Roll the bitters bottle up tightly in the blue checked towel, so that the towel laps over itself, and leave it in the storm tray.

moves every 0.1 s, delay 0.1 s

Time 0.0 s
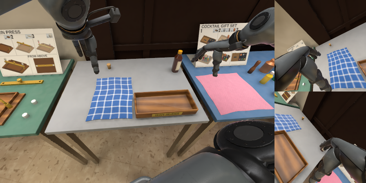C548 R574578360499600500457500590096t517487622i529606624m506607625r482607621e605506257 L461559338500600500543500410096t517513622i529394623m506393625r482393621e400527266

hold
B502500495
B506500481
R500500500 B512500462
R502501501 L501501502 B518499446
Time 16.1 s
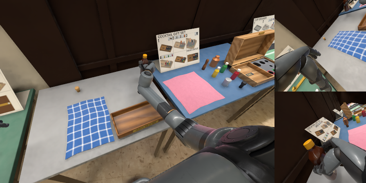C548 R512623428454534582587500549044t516514624i526575625m506576625r485576621e553615299 L368609286500600500502500400096t517513622i529394623m506393625r482393621e390578177

Rt504528494i499486497m500491498
hold
R499499498500500499500
R493499492499498496500
R486500485497495493500
R480500478496493490500e506504492 L500500499
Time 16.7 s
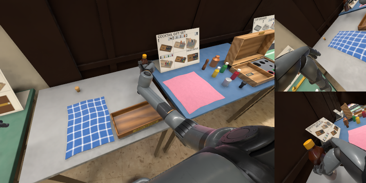C548 R510623427454536581586498550044t516514624i526575625m506576625r485575621e553615298 L368609286500600500502500400096t517513622i529394623m506393625r482393621e390578177

R476499475495492488500
R474499473495490487500
R472500472495490486500
R472500472495490486500
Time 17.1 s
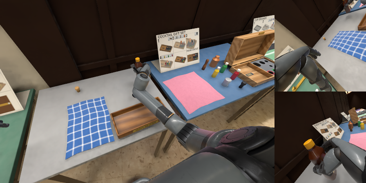C548 R501624416452549572578488561044t516514624i526575625m506576625r485575621e555617294 L368609286500600500502500400096t517513622i529394623m506393625r482393621e390578177

R472500472494490486500e502502497
R472500472494490486500e502501499
R472500472495490486500e499500500
R472500472495490486500
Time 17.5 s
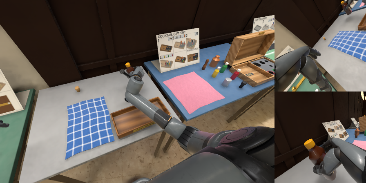C548 R489625404454565561565477573044t517514624i526575625m506576625r485575621e555618292 L368609286500600500502500400096t517513622i529394623m506393625r482393621e390578177

R471499472495490486500
R471499472494490486500
R471500472494490486500
R471500472494490486500e490498505
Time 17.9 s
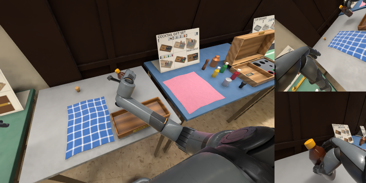C548 R477626391461578550548471583044t517514624i526575625m506576625r485575621e552618292 L368609286500600500502500400096t517513622i529394623m506393625r482393621e390578177

R472500472495490486500e489497507
R472500472495490486500e486497506
R471500472494490486500e483496505
R470500472494490486500e481495506
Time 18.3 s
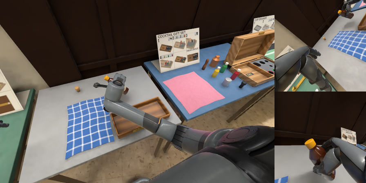C548 R465627378472588538528469591044t517514624i526575625m506576625r485575621e547617294 L368609286500600500502500400096t517513622i529394623m506393625r482393621e390578177

R470500471494490486500e482492511
R471500472494490486500e483489516
R471500473495490486500e483486518
R471501472494490486500e481482520
